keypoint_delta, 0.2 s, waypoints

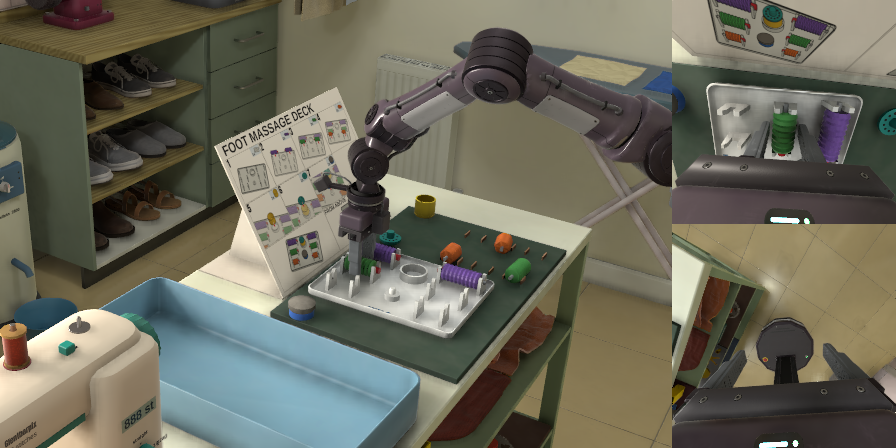R 759 761 1716, 0 100 0, 100 0 9, 110. L 86 853 1577, 0 100 0, 49 0 87, 40. Base. Camera 897, 2 44 90, 100 -5 0

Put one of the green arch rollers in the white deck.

R500500500500500500500500500 L500500499501501505497501497 B500500500
